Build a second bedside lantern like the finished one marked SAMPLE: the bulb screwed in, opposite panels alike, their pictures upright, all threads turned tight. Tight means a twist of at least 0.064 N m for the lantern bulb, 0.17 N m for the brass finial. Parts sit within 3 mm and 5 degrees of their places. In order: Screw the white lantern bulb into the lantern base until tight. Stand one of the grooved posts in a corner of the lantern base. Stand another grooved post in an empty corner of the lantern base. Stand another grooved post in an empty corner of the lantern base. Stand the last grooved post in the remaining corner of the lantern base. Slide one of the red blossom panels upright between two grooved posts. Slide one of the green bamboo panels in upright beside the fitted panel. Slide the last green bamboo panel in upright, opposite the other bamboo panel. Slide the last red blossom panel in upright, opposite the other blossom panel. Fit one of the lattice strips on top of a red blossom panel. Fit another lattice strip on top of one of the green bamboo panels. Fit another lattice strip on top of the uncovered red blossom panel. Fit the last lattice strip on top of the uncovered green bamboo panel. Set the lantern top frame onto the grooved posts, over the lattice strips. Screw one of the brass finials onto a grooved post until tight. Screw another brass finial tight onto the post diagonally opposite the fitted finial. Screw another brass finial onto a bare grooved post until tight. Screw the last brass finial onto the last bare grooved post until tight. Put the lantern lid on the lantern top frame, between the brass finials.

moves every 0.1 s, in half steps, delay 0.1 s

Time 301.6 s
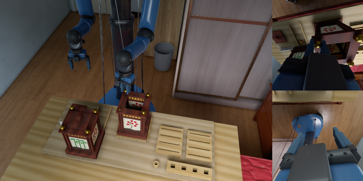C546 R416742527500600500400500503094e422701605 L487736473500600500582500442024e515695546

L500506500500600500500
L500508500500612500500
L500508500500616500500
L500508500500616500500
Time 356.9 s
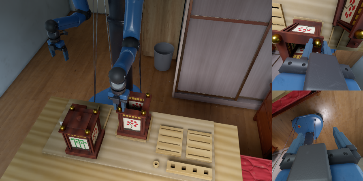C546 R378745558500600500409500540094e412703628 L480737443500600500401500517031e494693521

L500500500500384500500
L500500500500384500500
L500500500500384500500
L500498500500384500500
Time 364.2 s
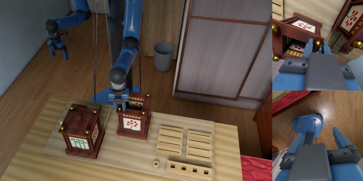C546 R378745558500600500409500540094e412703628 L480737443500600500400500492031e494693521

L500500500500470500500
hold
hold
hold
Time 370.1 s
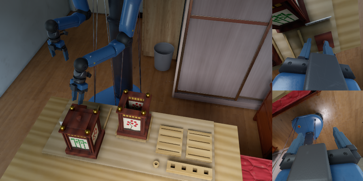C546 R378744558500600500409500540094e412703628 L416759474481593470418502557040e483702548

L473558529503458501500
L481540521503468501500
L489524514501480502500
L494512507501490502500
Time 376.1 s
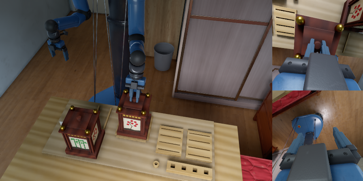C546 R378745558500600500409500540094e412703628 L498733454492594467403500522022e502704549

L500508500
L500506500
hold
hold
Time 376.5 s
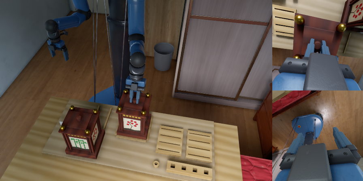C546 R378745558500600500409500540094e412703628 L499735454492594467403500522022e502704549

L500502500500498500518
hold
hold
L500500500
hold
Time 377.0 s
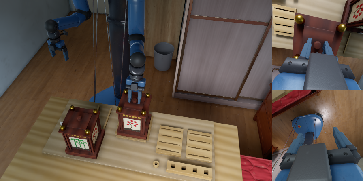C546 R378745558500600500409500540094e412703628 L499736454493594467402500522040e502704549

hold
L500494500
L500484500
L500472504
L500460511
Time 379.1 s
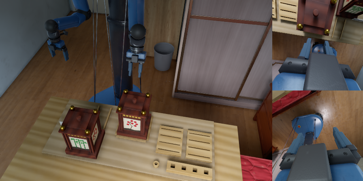C546 R378745558500600500409500540094e412703628 L499714481493594467402500522040e502706566

hold
hold
hold
hold
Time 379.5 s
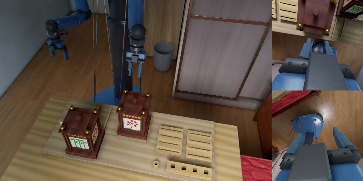C546 R378745558500600500409500540094e412703628 L499714481493594467402500522040e502706566

done
